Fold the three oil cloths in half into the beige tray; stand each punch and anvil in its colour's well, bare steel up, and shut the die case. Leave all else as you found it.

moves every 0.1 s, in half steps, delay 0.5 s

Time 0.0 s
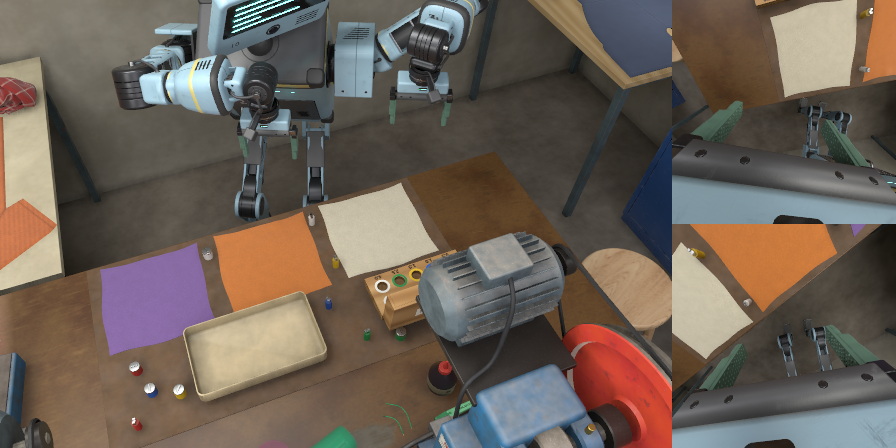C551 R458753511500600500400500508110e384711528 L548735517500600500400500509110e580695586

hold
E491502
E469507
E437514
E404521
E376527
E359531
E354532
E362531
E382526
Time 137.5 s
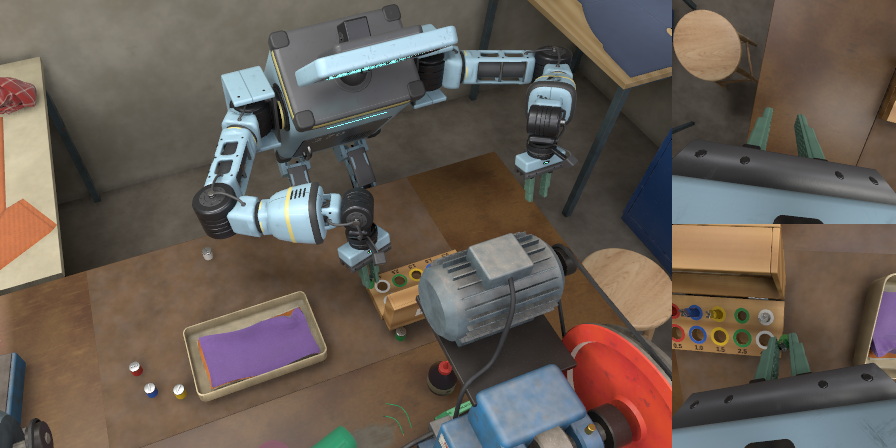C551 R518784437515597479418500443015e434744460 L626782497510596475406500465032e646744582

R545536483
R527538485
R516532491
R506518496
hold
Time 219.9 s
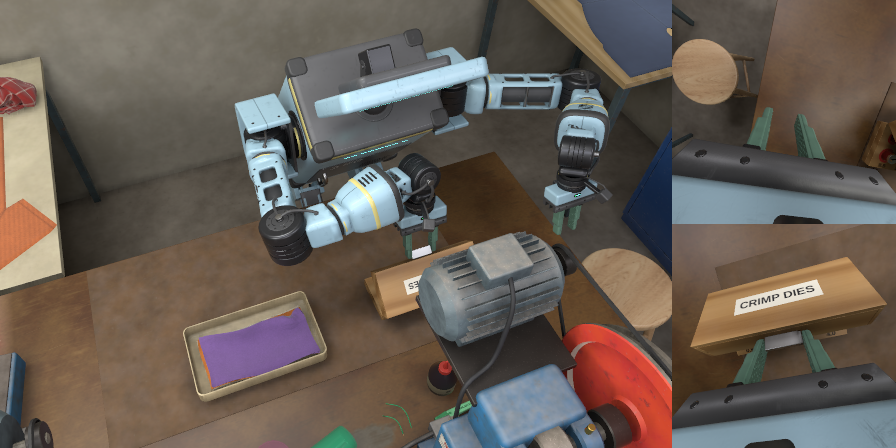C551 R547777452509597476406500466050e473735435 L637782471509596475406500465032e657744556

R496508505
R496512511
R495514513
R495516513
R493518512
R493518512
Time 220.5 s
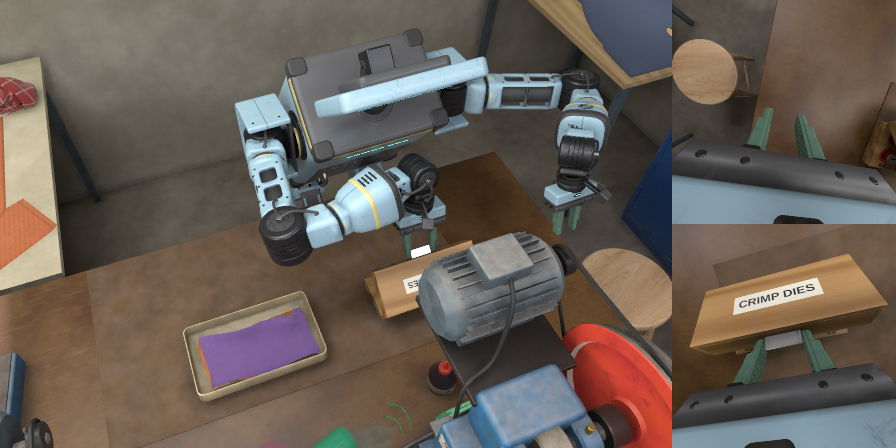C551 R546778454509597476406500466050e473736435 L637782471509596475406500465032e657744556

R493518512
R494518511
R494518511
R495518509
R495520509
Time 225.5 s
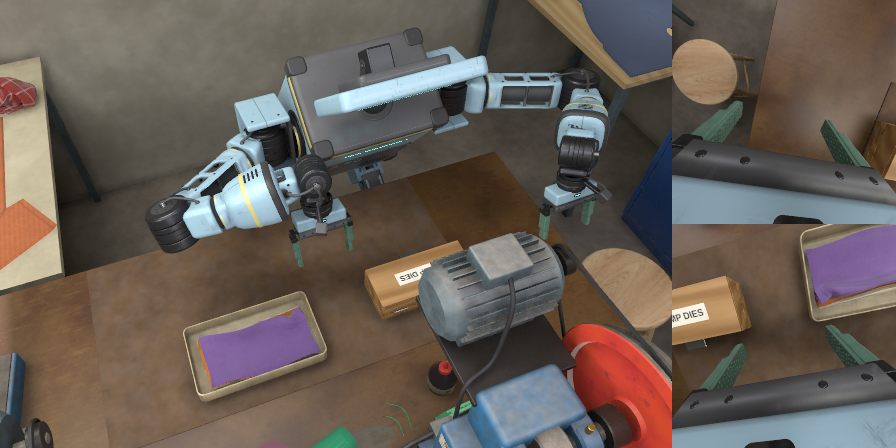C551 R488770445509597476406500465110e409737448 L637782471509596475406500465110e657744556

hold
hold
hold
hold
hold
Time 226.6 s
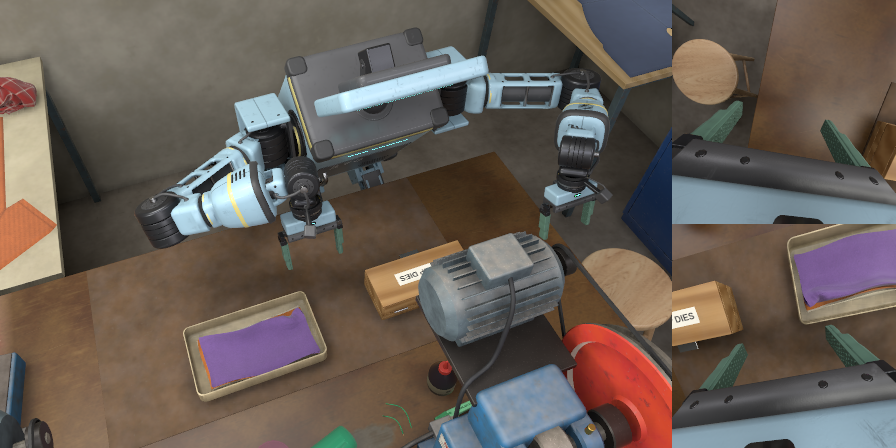C551 R485769444509597476406500465110e407737449 L637782471509596475406500465110e657743556

done
